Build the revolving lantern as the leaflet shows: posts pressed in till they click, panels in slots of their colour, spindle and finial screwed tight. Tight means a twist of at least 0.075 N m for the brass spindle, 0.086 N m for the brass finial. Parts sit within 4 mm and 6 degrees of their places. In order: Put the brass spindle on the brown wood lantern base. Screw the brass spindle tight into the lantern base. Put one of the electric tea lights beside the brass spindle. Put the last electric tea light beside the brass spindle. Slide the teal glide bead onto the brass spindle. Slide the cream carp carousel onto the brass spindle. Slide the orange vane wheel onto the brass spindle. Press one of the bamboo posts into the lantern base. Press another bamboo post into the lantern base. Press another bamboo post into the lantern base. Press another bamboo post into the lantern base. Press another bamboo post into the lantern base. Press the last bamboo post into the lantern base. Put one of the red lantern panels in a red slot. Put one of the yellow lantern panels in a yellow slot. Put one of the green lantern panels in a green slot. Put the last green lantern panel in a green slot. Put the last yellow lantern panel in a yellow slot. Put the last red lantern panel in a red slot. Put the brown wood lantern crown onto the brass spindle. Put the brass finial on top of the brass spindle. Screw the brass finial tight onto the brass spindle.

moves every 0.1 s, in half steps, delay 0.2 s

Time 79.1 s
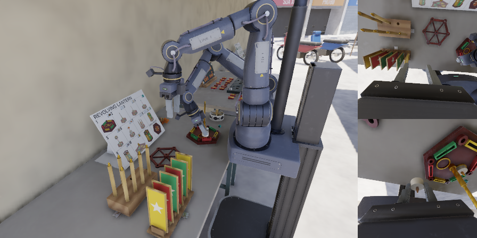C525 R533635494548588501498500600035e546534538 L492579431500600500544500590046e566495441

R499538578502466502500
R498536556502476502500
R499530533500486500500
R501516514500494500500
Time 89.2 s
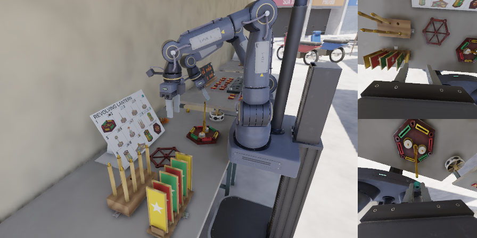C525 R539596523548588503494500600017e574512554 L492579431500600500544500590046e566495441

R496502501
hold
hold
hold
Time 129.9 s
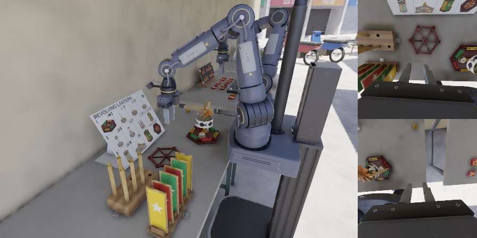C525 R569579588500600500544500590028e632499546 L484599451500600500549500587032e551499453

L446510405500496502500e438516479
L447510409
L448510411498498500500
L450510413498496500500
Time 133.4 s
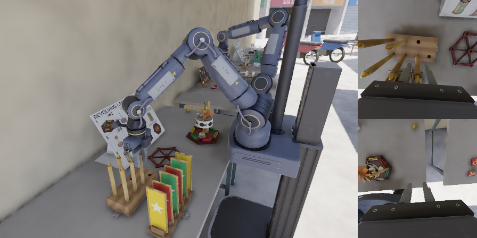C525 R569579588500600501544499590028e633499546 L460621412500600500545500590031e515516442

hold
hold
hold
L502476500
L502452500e520484506
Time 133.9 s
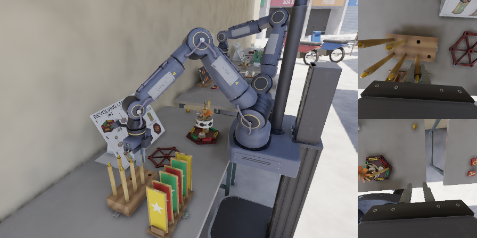C525 R569579588500600501544499590028e633499546 L460621412500600500545500590013e515516442

L502426500
L506416507
L518418527
L536434551
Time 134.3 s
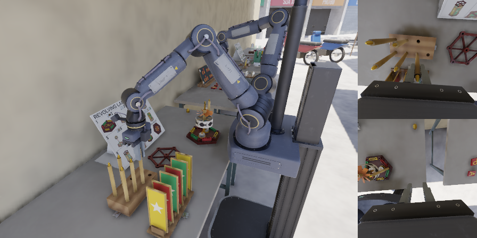C525 R569579588500600501544499590028e633499546 L460612412500600500545500590013e519513443

L545462574e561468526
L548486588e557476535
L549500594e551482536
L548504590
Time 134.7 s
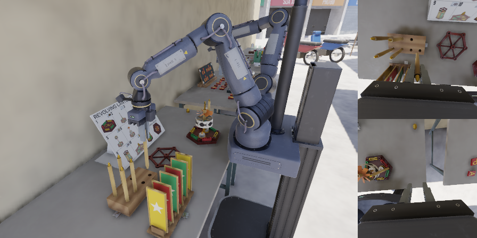C525 R569579588500600501544499590028e633499546 L467598424500600500545500590013e535503447

L546506590
L547506592
L547506594e543496538
L549506592e542500540
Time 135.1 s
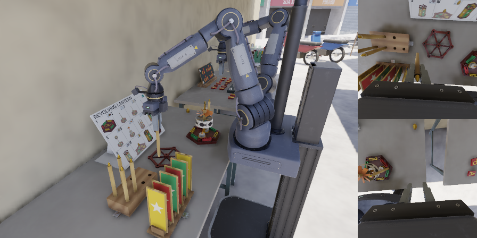C525 R569579588500600501544499590028e633499546 L476599442500600500544500590013e543501452

L546504590e541500538
L547504592e541502536
L549506592e539506537
L546506590e537508537
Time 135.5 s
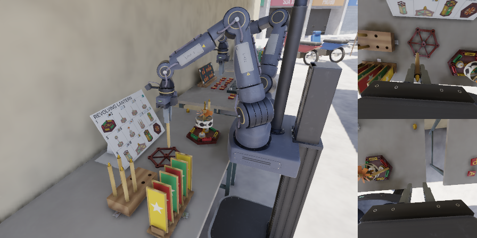C525 R569579588500600501544499590028e633499546 L487601465500600500545500590013e555501462

L546506590e537510537
L546506588e535512537
L546504590e535514537
L547504592e535518539
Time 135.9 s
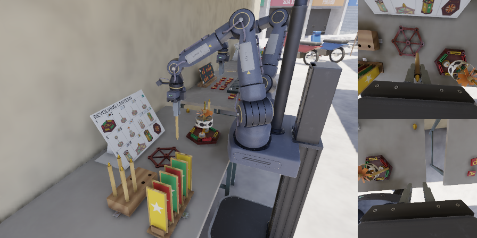C525 R569579588500600500544500590028e633499546 L498602485500600499545500590013e564503470

L546506590e533520538
L546506590e531522538
L546506588e529524537
L546510590502502500500e527526537
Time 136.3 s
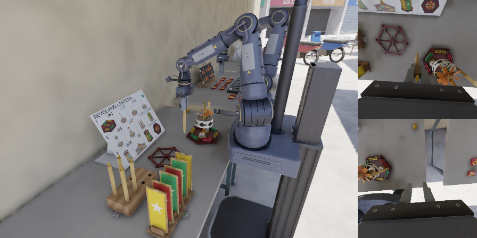C525 R569579588500600500544500590028e633499546 L508604505500600499544501590013e571507479

L542516589e521530540
L540520588e518534543
L536524582e513536542
L532526573e510536537
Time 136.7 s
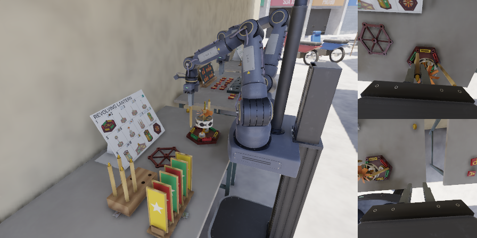C525 R569579588500600500544500590028e632499546 L517607525500600499545500589013e577514488

L522524546
L514524526
L504514509
hold
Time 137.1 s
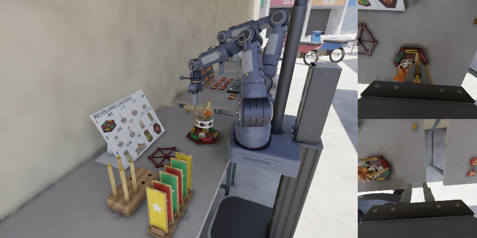C525 R569579588500600500544500590028e633499546 L523612539500600500545500589013e578521494

hold
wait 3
L499498496
hold
L501498496
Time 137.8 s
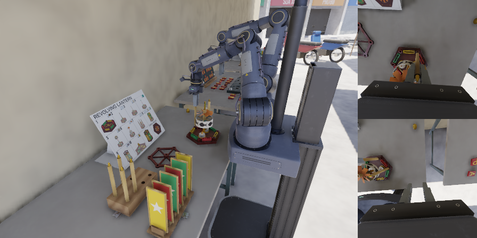C525 R569579588500600500544500590028e633499546 L524614540500600500545500589013e578521495

hold
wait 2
L500504498
L498508500
L500510500
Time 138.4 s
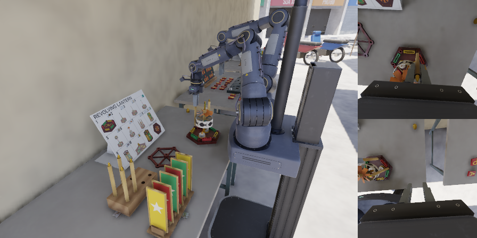C525 R569579588500600500544500590028e633499546 L524614540500600500545500589013e578521494

L502510498
L502510498
L502510498
L502510498
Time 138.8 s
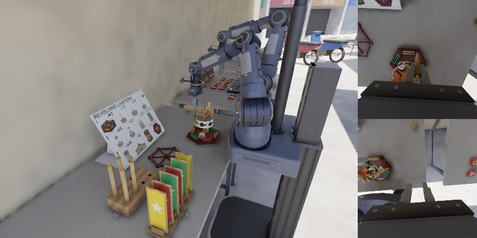C525 R569579588500600500544500590028e633499546 L523616540500600500545500589013e577522496

hold
hold
hold
L500506498
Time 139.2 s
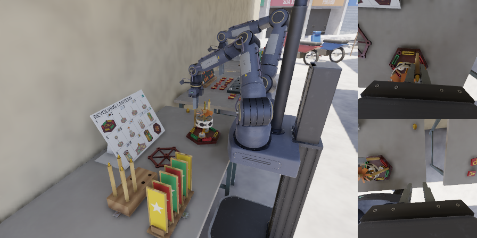C525 R569579588500600500544500590028e633499546 L523618540500600500545500589013e577522496

L500514498
L501518496
L501522496
hold
hold
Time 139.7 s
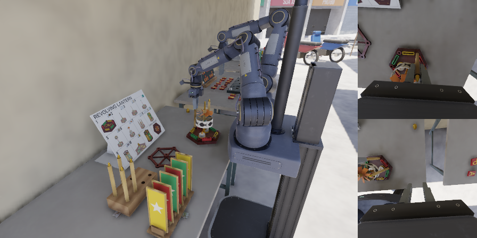C525 R569579588500600500544500590028e632499546 L523619540500600500545500589013e576523496

L501510496
L501502496
L501500496
hold
hold
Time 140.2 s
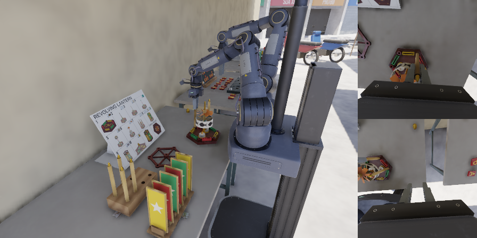C525 R569579588500600500544500590028e632499546 L523619540500600500545500589013e577523496

hold
L502500498498500500511
hold
hold
hold
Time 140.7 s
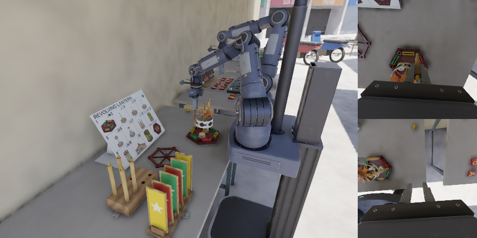C525 R569579588500600500544500590028e633499546 L523619540500600500545500589013e577523496

hold
L501498496
hold
hold
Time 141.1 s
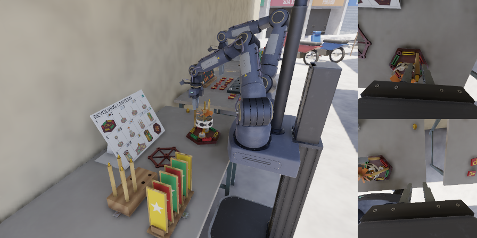C525 R569579588500600500544500590028e633499546 L523619540500600499545501589024e577523496

hold
L502476498502500500508
L500450498e507484486
L498426492500500500500e509476477
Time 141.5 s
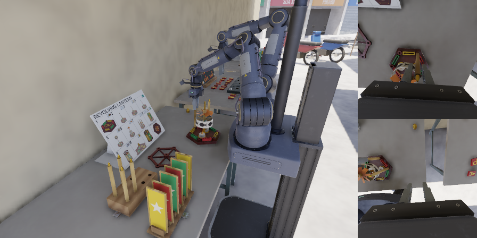C525 R569579588500600500544500590028e633499546 L523617540500600500545500589024e577522496

L493416479e505470468
L477428452e495464460
L463444424e488460454
L457456409e483460451
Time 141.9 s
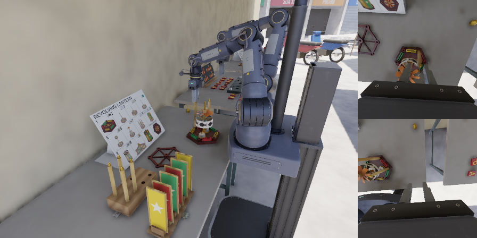C525 R569579588500600500544500590028e633499546 L522603537500600500545500589032e578517491

L457462405e483464451
L457468405e481468453
L457476405e478472456
L456486403e476474458
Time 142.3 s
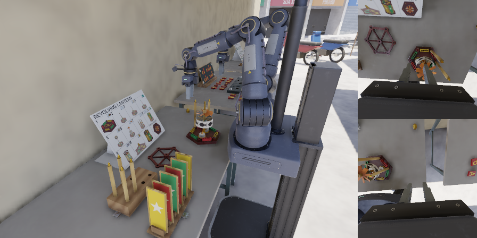C525 R569579588500600500544500590028e633499546 L511593515500600500545500589032e574507477

L455494397e472478457
L457502397e469482460
L457508399e468486464
L457512399e464488467
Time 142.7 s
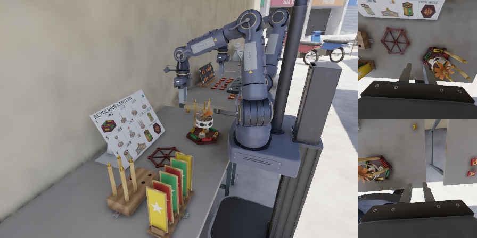C525 R569579588500600500544500590028e632499546 L501591494500600500545500589032e568502468

L457512399500498500500e462492467
L458512401
L456512403
L456512403
